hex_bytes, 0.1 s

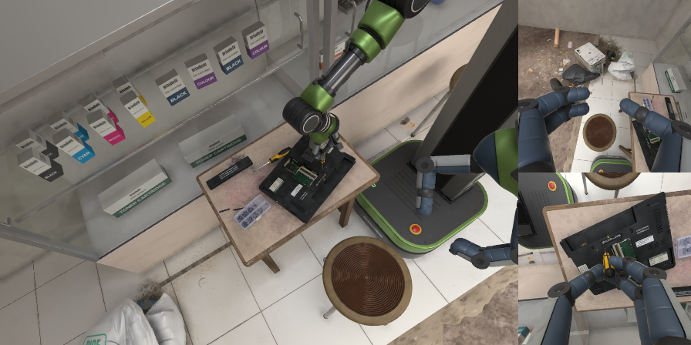R 62 798 483, 0 100 -4, -86 -2 -51, 0, tips 0 -7 144, 12 14 146, -12 5 146. L 148 373 96, -65 64 -40, -52 -1 85, 38, tips 0 28 129, 12 -27 130, -12 -27 130. Camera 1608, -16 87 46, 98 18 0

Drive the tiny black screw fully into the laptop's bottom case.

8068038017F17F7A96FFF800800800800800800800800800800800800800800800B44800800800800800800800800800
